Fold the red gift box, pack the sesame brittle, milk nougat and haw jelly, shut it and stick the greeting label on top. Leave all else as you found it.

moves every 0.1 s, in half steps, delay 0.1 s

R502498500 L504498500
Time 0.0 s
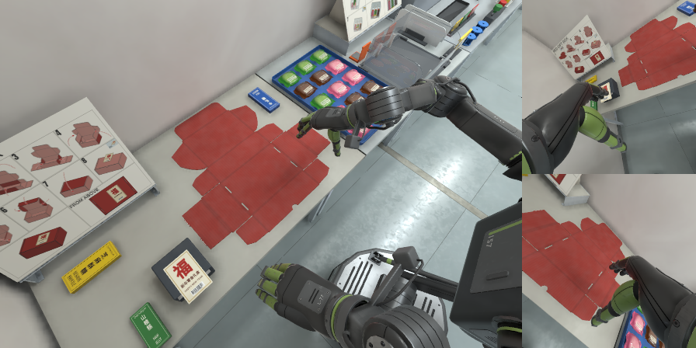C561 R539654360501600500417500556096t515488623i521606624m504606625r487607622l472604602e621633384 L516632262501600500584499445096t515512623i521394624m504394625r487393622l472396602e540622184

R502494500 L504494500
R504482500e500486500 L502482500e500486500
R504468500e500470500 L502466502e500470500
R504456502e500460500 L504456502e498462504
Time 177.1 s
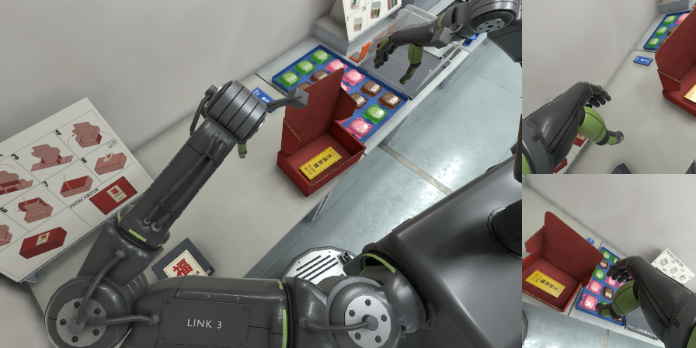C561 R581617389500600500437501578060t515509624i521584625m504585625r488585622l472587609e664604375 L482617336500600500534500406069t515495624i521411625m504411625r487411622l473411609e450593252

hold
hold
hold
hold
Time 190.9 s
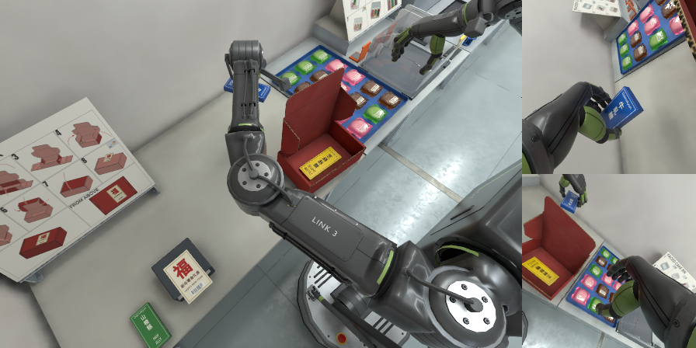C561 R594617397501600500427501568060t515509624i521584625m504585625r488585622l472587609e679604393 L488643403469594513461500408051t515487625i521421626m503421626r488427622l473412609e497603301

L508470418498486500500
L509464402498482500500
L509464400498480500500
L511468402498480500500
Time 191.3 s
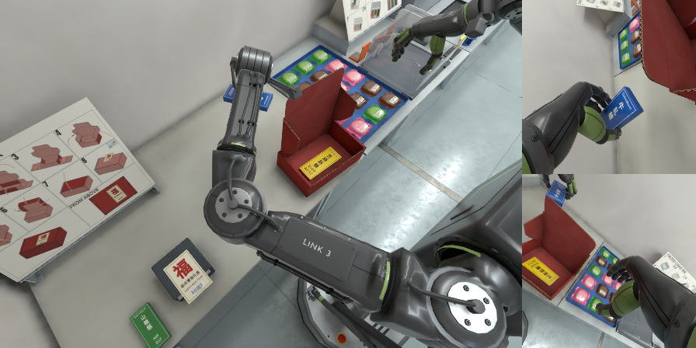C561 R594617397500600500427501568060t515509624i521584625m504585625r488585622l472587609e679604393 L490637387467594509471499404051t515487624i521421625m504421625r488427622l473412609e489600288

L511468402496480500500e478478425
L511466404496482500500e483476429
L515466405496480500500e487478429
L532478411496476500500
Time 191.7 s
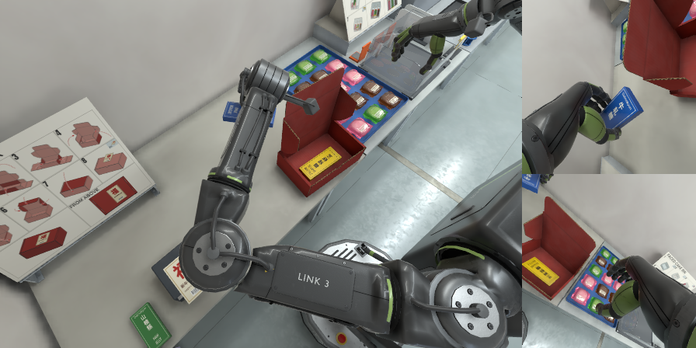C561 R594617397500600500427501568060t515509624i521584625m504585625r488585622l472587609e679604393 L492630366465594503485498401051t515487624i521421625m504421625r488427622l473412609e484596270

L552492420496472500500
L573510447496470498500
L587526472496470498500
L595534486496472500500
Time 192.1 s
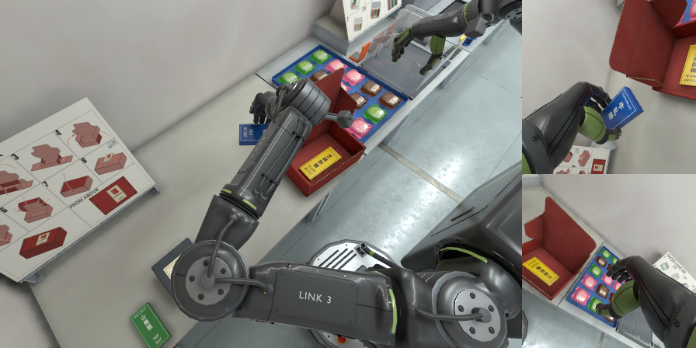C561 R594617397501600500427501568060t515509624i521584625m504585625r488585622l472587609e679604393 L504631351467594494506496400051t515487624i521421625m504421625r488427622l473412609e483593263

L595538490496472500500e518494581
L595538490496472500500t502482497i499510499m501506499e526496591
L595536490496472498500e533504598
L595536490496472498500e545504602
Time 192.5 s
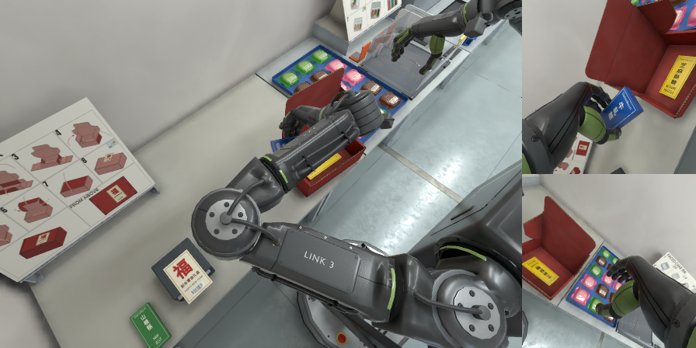C561 R594617397501600500427501568060t515509624i521584625m504585625r488585622l472587609e678604393 L525639349469594485527494404051t515487624i521421625m504421625r488427622l473412609e487593280

L592538492498472500500e553482599
L588544502498474500500e566464595
L577550516500474500500e574466590
L554558537502478500500e570496577
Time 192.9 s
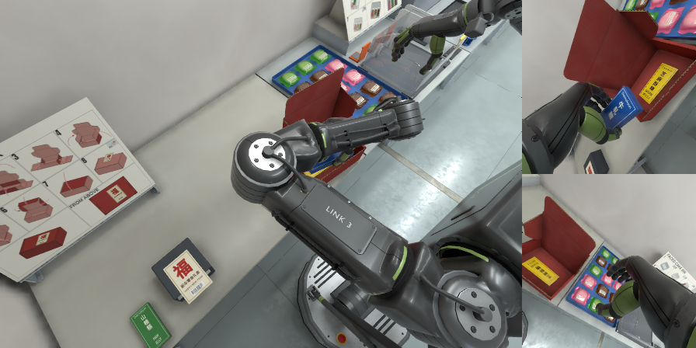C561 R595617397501600500427501568060t515509624i521584625m504585625r488585622l472587609e678604393 L544649349473594478546492412051t516487624i520421625m505421625r488427622l473412609e499589301

L531562556504484502500e555528561
L513566567506488502500e542544546
L503564572508490502500e538548538
L499562574508492502500e538556534
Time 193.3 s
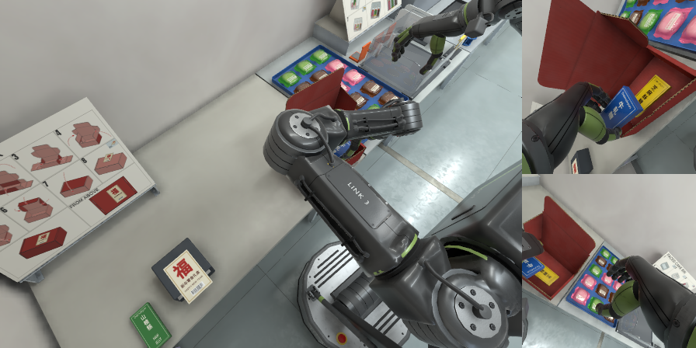C561 R595617397500600500427501568060t515509624i521584625m504585625r488585622l472587609e678604394 L551663362473594477557496418051t516487624i520421625m505421625r488427622l473412609e512593316

L499558568508494502500e533566524
L500536540e519550513
L499510512e504518502
L496496498502500500500t500483498
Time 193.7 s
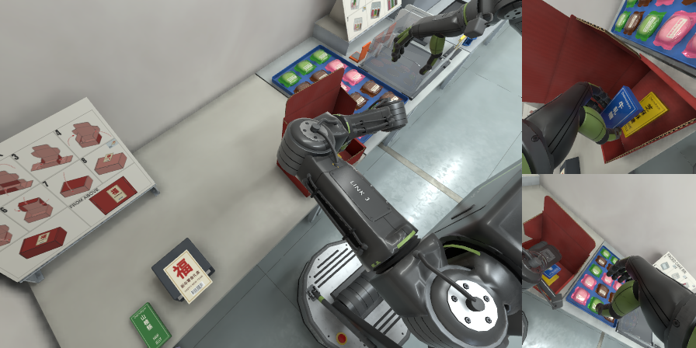C561 R595617397500600500427501568060t515509624i521584625m504585625r488585622l472587609e678604393 L551674374473594479560500420051t516486624i520421625m505421625r488427622l473412609e519605321

hold
L498502498
L500526500
L502552500e506556498
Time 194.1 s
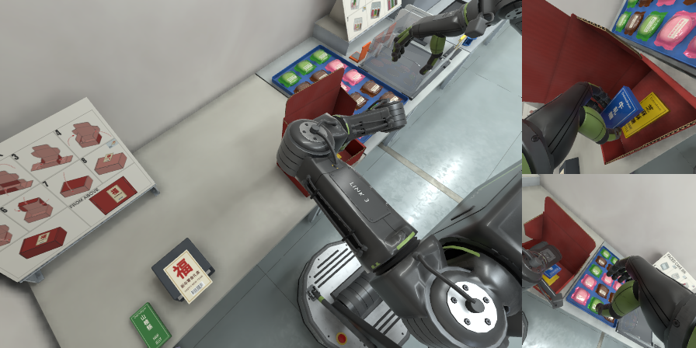C561 R594617397500600500427501568060t515509624i521584625m504585625r488585622l472587609e678604394 L550675374473594480560500420051t516487624i520421625m505421625r488427622l473412609e519605321

L502564500e506572494
L500564498e506570490
L500556496e506556490
L498546496e506546490
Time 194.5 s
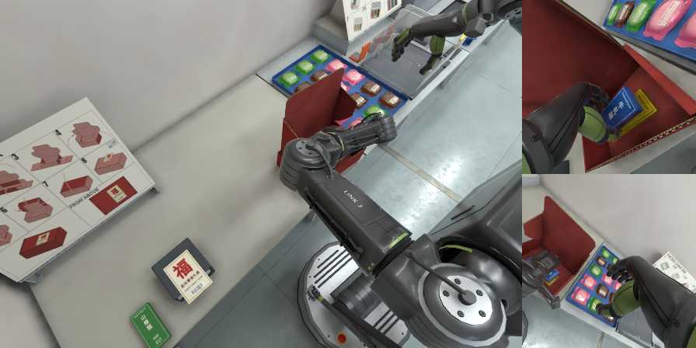C561 R594617397500600500427501568060t515509624i521584625m504585625r488585622l472587609e678604394 L551689374473594479560499420051t516487624i520421625m505421625r488427622l473412609e520618320

L500532498e508538492
L500520498e506528494
L500510498e504516496
hold
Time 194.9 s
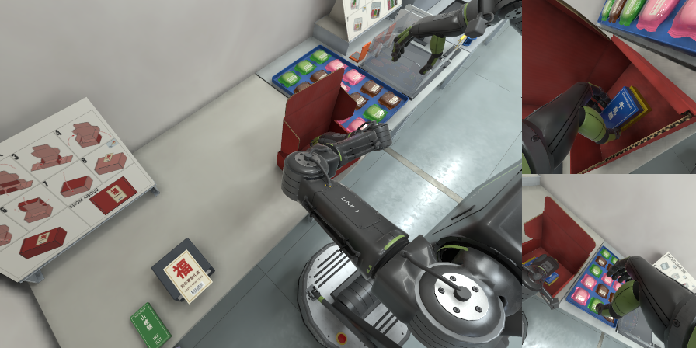C561 R595617397500600500427501568060t515509624i521584625m504585625r488585622l472587609e678604394 L551695374472594479560500420051t515487624i520421625m505421625r488427622l473412609e522626318

hold
hold
L500498498500500500500
hold
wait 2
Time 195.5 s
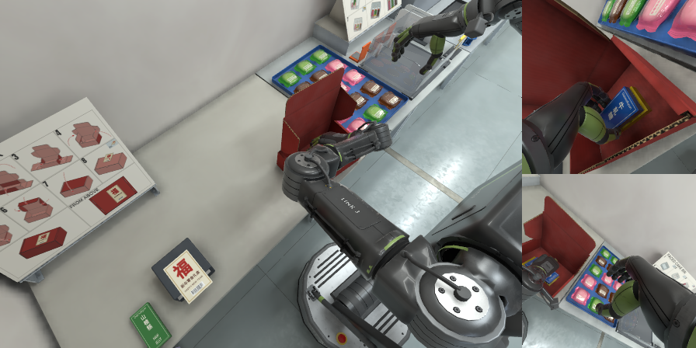C561 R595617397500600500427501568060t515509624i521584625m504585625r488585622l472587609e678604394 L551695374472594480560500420051t515487624i520421625m505421625r488427622l473412609e522627318

Lt500489499i500506499m500504499
Lt500498500i500501500m500501500l500499500
Lt500502500i500498500m500498500r500498500l500498499
Lt500504500i500496500m500496500r500496500l500497499
Lt500507500i500492500m500492500r500488500l500493497
Lt500507500i500492500m500492500r500485500l500495498
Lt500504500i501495500m500495500l500499500
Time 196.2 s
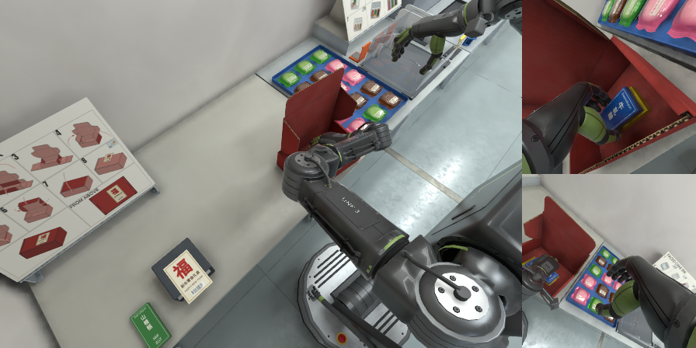C561 R594617397500600500427501568060t515509624i521584625m504585625r488585622l472587609e678604394 L551695374472594480560500420060t515492624i520416625m504416625r487422622l473407608e522627318

Ll499502501
hold
hold
L498486498
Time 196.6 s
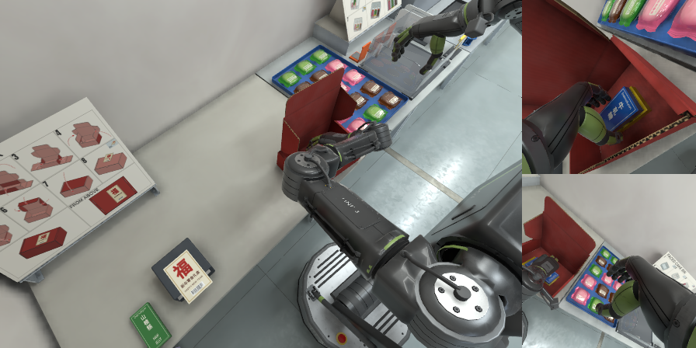C561 R595617397500600500427501568060t515509624i521584625m504585625r488585622l472587609e678604393 L551695374472594480560500420069t515496624i521411625m504411625r487411622l472409609e522627318

L498458496
L498434496
L498424496
L500424496e490458506
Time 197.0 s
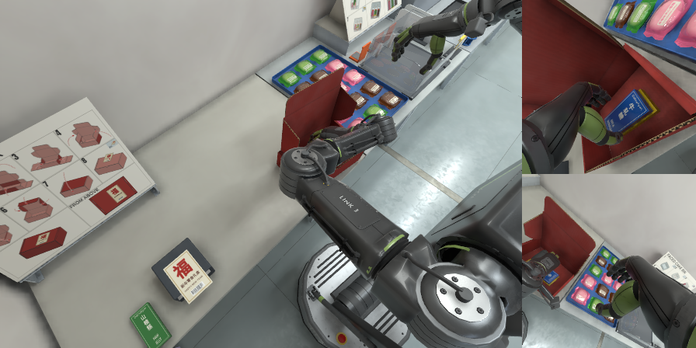C561 R595617397500600500427501568060t515509624i521584625m504585625r488585622l472587609e678604394 L551686374472594480560500420069t515496624i521411625m504411625r487411622l472409609e520623318

L500422498
L500436498
L500466498
hold
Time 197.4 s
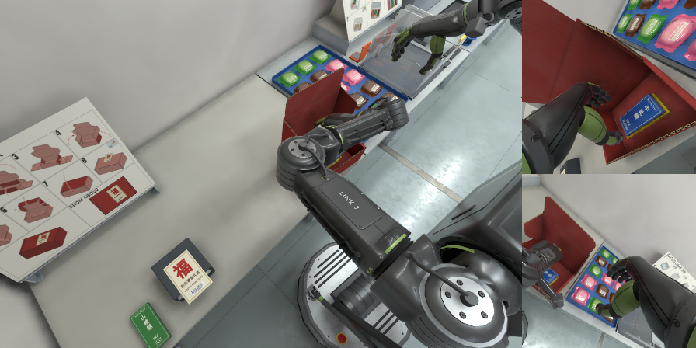C561 R595617397500600500427501568060t515509624i521584625m504585625r488585622l472587609e678604393 L551671374473594480560500420069t515496624i521411625m504411625r487411622l472409609e518615319

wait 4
L498498498
hold
hold
hold
L494490466502484496500t500507500i500493500m500493500r500493500l500494497e486494491
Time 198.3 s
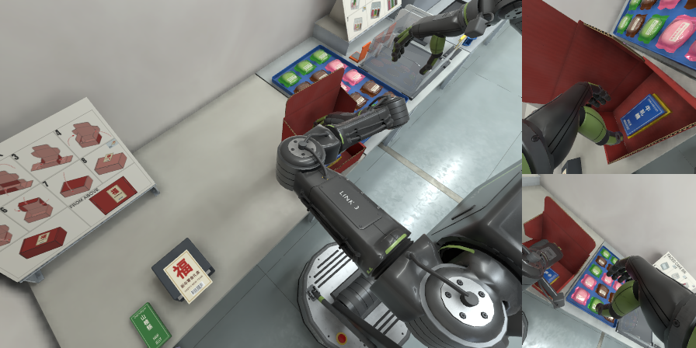C561 R595617397500600500427501568060t515509624i521584625m504585625r488585622l472587609e678604394 L551671374472594480560500420069t515496624i521411625m504411625r487411622l472409609e518615319

L485482435504470490500e471478483
L482478423504464490500e467466480
L478478421504464490500e467458478
L468482420504464490500e457448468
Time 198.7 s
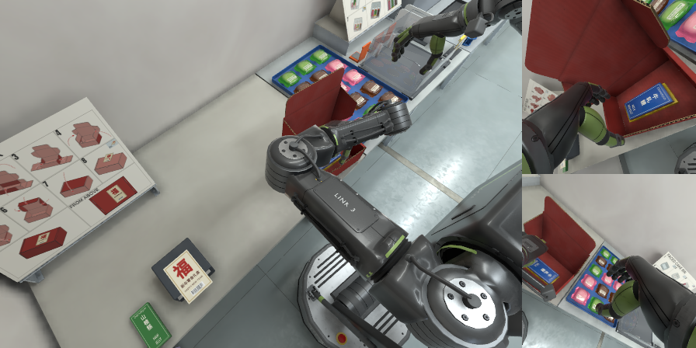C561 R594617397500600500427501568060t515509624i521584625m504585625r488585622l472587609e678604394 L548668361483596478575499434083t515502624i521405625m504405625r487404622l473407608e512611316

L454486416504464492500e452444460
L436490419504468496500e447460443
L421496426504472498500e439484427
L415500428504476500500e442496419
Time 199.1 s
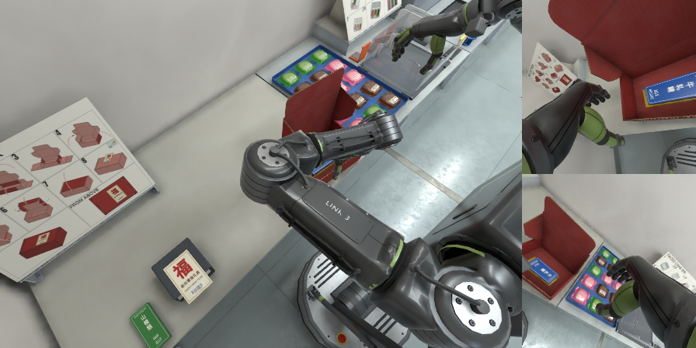C561 R595617397500600500427501568060t515509624i521584625m504585625r488585622l472587609e679603393 L537666344492598479589497455083t515503624i521405625m504405625r487404622l473407608e502600306

L415500430502476502500e444496413
L415500432504476502500e450496408
L415502432504478502500e457496402
L415500432504478502500
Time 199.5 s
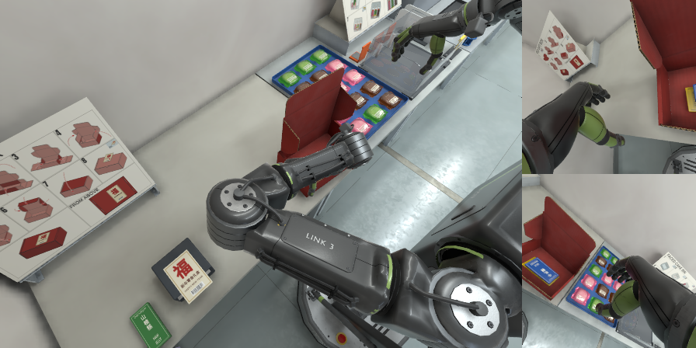C561 R594617397500600500427501568060t515509624i521584625m504585625r488585622l472587609e679604393 L518666330496598482596499471083t515503624i521405625m504405625r487404622l473407608e489600287

L413500432504478500500
L415502432504478500500
L415500432504476502500
L415500434506476502500e499498398
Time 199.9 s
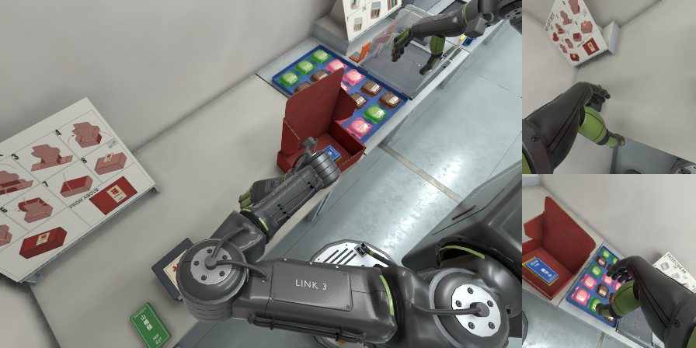C561 R594617397500600500427501568060t515509624i521584625m504585625r488585622l472587609e679604393 L499667315498599484599500488083t515503624i521405625m504405625r487404622l473407608e482600263

L415500434506478502500e507496402
L415502432504478502500
L419504430504476502500
L421508428506474502500
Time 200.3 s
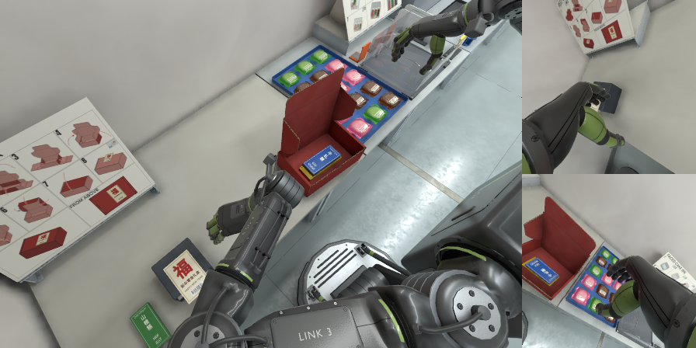C561 R594617397500600500427501568060t515509624i521584625m504585625r488585622l472587609e679604393 L480668301500599488600501506083t515503624i521405625m504405625r487404622l473407608e483600240

L421510426506472502500
L423512426504472502500
L425514424504472502500
L427516424504472504500
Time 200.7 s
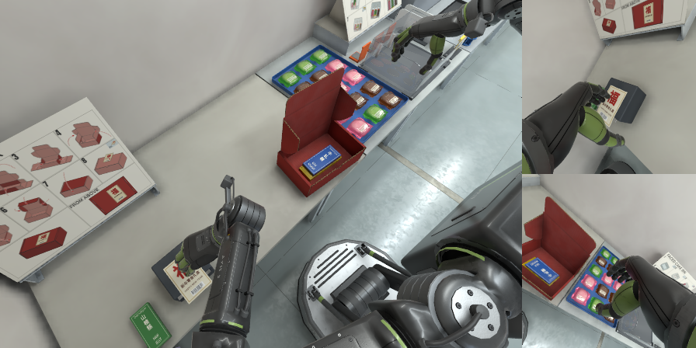C561 R594617397501600500427501568060t515509624i521584625m504585625r488585622l472587609e679604393 L463671285501600492596501526083t515503624i521405625m504405625r487404622l473407608e488602223

L426516422504470504500
L427516424506470502500
L429516425506470502500
L428514422504470502500
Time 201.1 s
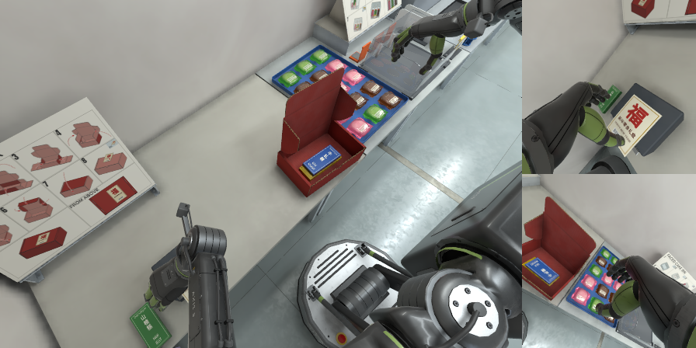C561 R594617397501600500427501568060t515509624i521584625m504585625r488585622l472587609e679604393 L446675269501600496588501547083t515503624i521405625m504405625r487404622l473407608e492603215

L427514424504470502500
L427516424504470504500
L433514429504474504500
L462506456504484502500
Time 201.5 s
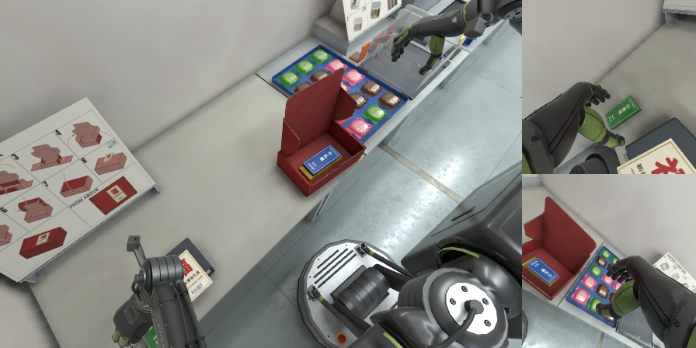C561 R594617397501600500427501568060t515509624i521584625m504585625r488585622l472587609e678604393 L430679252501600499575500566083t515503624i521405625m504405625r487404622l473407608e493603213

L491500486
L502496500
hold
L504500500
